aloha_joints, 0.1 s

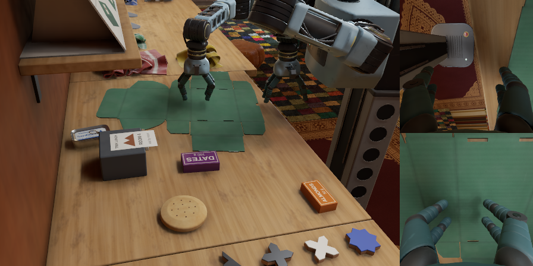R joints 88 12 -92 78 89 -87 -114, 494 -3 838, -1 0 -100, -100 0 1, 61, tips 19 -39 131, 19 37 131, -19 37 131, -19 -37 131. L joints 113 9 -107 135 -77 63 118, 191 0 840, -9 1 -100, 100 -1 -9, 112, tips 19 66 131, 19 -66 131, -19 -66 131, -19 66 131. Torso joints 596. Base. Camera 520 1129 1396, -3 -85 -53, -100 2 3
[1.970, 0.153, -1.871, 2.352, -1.350, 1.096, 2.061, 1.00, 0.019, 0.066, 0.131, 0.019, -0.066, 0.131, -0.019, -0.066, 0.131, -0.019, 0.066, 0.131, 1.539, 0.216, -1.611, 1.361, 1.556, -1.522, -1.998, 0.54, 0.019, -0.039, 0.131, 0.019, 0.037, 0.131, -0.019, 0.037, 0.131, -0.019, -0.037, 0.131, 0.596, 0.000, 0.000, 0.000]

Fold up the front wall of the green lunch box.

[1.968, 0.146, -1.877, 2.356, -1.366, 1.082, 2.084, 1.00, 0.019, 0.066, 0.131, 0.019, -0.066, 0.132, -0.019, -0.066, 0.132, -0.019, 0.066, 0.131, 1.532, 0.218, -1.613, 1.368, 1.546, -1.510, -1.988, 0.63, 0.019, -0.043, 0.131, 0.019, 0.043, 0.131, -0.019, 0.043, 0.131, -0.019, -0.043, 0.131, 0.596, 0.000, 0.000, 0.000]
